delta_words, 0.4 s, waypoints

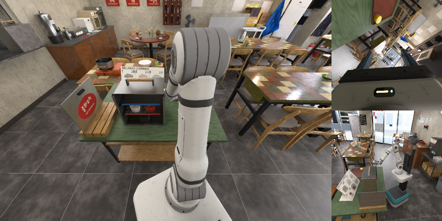R 167 439 639, 60 38 70, -36 -66 66, 82. Base. Head -25 45. Camera 713, 0 71 71, 100 0 0

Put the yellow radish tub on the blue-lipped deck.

R right 72 down 82 away 113 tipnear 13 ccw 6 tipright 15 B500500500 E501500
